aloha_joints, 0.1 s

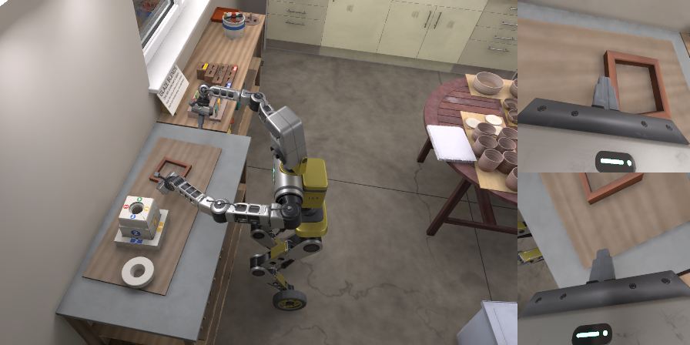R joints 101 65 -97 57 -59 91 -69, 499 -448 159, 13 47 -88, 89 -44 -10, 0. L joints 81 -6 -95 37 -94 31 17, 674 -120 62, 56 -53 -64, -54 -82 20, 0. Torso joints 319. Base. Camera 237 1136 1613, -3 -66 -75, -100 0 4
[1.411, -0.103, -1.651, 0.654, -1.633, 0.533, 0.290, 0.00, 1.756, 1.141, -1.685, 1.003, -1.035, 1.581, -1.210, 0.00, 0.319, 0.000, 0.000, 0.000]

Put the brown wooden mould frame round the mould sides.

[1.413, -0.102, -1.652, 0.655, -1.634, 0.535, 0.293, 0.00, 1.725, 1.183, -1.675, 1.111, -1.019, 1.442, -1.029, 0.00, 0.319, 0.000, 0.000, 0.000]
